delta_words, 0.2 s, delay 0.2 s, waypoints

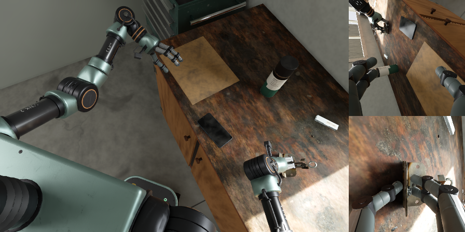R 396 800 157, 65 73 21, 74 -67 0, 12, tips 0 -16 145, 12 14 147, -12 13 146. L -24 663 516, 71 53 -46, -45 85 29, 99, tips 0 58 146, 12 -58 147, -12 -58 147. Camera 829, -1 91 41, 100 2 0

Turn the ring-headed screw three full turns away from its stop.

R left 2 up 1 near 1 tipaway 0 open 11t500495500i500505500m500506501 L right 0 tipaway 0 open 1t500500500i500500500m500500500
